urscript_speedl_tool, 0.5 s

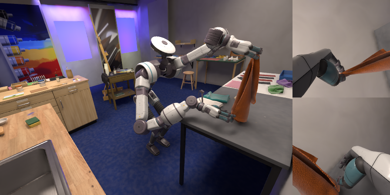R 510 507 756, 95 29 -8, -8 -2 -100, 31, tips 21 32 153, 30 83 155, 6 83 155. L 602 141 778, 91 41 10, -11 0 99, 0, tips 23 -47 153, 32 -64 155, 5 -57 153. Base. Camera 1407, -3 41 91, 100 8 0

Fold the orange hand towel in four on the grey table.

speedl(in_tool([-0.002, 0.001, -0.001, 0.00, 0.00, 0.00]), a=5) # right
rq_move(190) # right
set_thumb([0.000, 0.000, 0.000]) # right
set_index([0.000, 0.000, 0.000]) # right
set_middle([0.000, 0.000, 0.000]) # right
speedl(in_tool([0.000, 0.000, 0.000, 0.00, 0.00, 0.00]), a=5) # left
rq_move(255) # left
set_thumb([0.000, 0.000, 0.000]) # left
set_index([0.000, 0.000, 0.000]) # left
set_middle([0.000, 0.000, 0.000]) # left
set_base([0.000, 0.000, -0.003])
